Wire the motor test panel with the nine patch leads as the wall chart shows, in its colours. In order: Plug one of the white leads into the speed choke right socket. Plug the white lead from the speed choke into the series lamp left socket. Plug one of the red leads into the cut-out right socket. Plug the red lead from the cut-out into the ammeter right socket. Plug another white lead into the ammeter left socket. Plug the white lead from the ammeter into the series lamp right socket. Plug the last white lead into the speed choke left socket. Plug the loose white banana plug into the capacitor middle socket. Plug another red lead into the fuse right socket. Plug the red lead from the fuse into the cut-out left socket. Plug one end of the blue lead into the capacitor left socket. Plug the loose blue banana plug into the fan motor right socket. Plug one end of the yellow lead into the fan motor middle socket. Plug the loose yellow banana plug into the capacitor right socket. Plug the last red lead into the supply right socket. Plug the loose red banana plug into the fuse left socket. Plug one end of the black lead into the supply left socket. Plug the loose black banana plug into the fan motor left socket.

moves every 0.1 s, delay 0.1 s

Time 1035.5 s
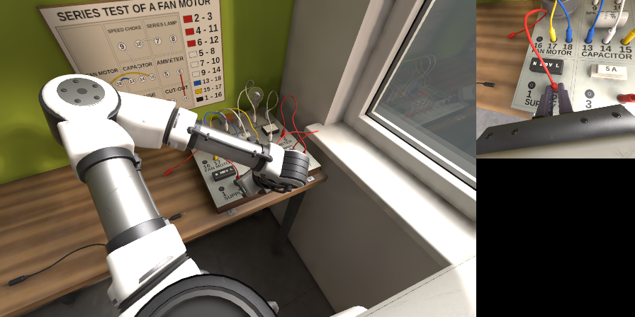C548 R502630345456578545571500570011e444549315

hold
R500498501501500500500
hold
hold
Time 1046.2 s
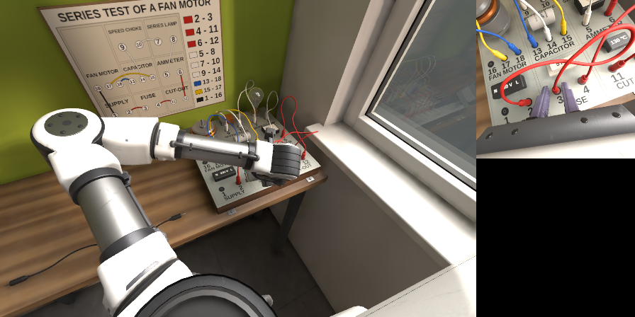C548 R516630352487583555597499524024e435561312

R502490493
R504480487
R505468483e502480495
R505459480498496500500
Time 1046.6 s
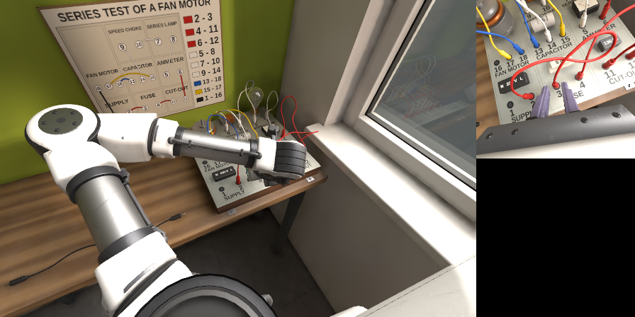C548 R517624349487583555597499524024e435559312

R505453477491487497500
R503452475485478494500e509482500
R496453473482473491500e502484494
R485458471482472490500
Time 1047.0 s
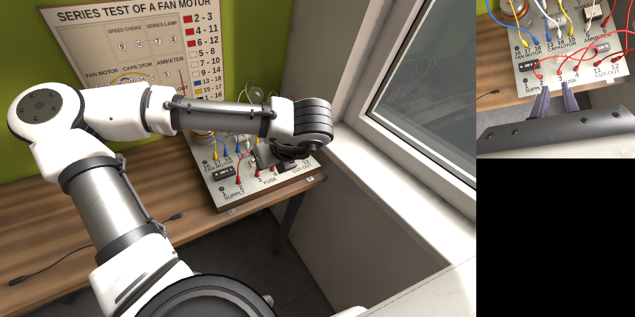C548 R518603338482591538589499545024e438549311

R469472472483472488500
R456488475485472486500e456506453
R449504481486472485500e450511440
R448514486488472484500
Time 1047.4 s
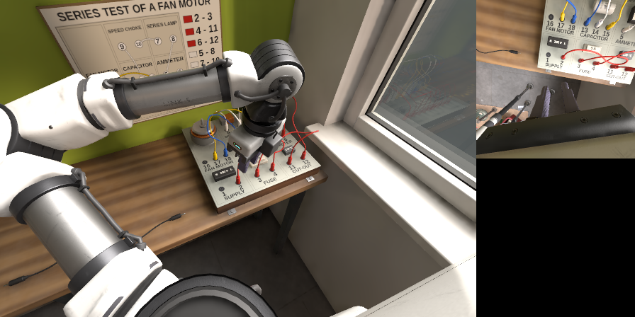C548 R504594327490599509564499577024e427549298

R448520489490473482500
R448521490492473482500
R448521490494473482500
R450521490496473481500
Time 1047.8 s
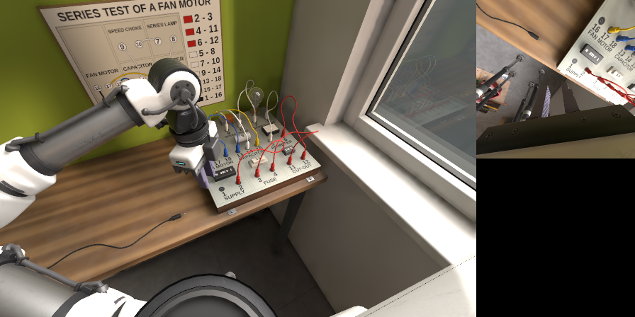C548 R481602323516599496527499596024e408565271

R451522490498473481500e493548426
R451524491499474481500e502547429
R453528491502474481500
R458532492503475483500
